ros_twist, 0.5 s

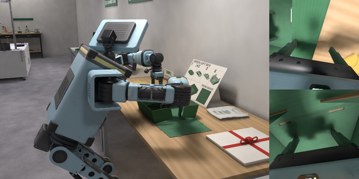R 492 -69 816, 0 14 -99, -100 0 0, 110. L 491 150 927, 0 -5 -100, -1 100 -5, 110. Base. Camera -182 -1409 1404, 30 91 -27, 95 -32 -1

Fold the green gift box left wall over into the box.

right_twist: {linear: {x: 0.000, y: 0.000, z: 0.000}, angular: {x: 0.00, y: 0.00, z: 0.00}}
right_gripper: {position: 0.110}
left_twist: {linear: {x: 0.000, y: -0.035, z: -0.032}, angular: {x: 0.01, y: 0.00, z: 0.00}}
left_gripper: {position: 0.110}
cmd_vel: {linear: {x: 0.000, y: 0.000}, angular: {z: 0.000}}
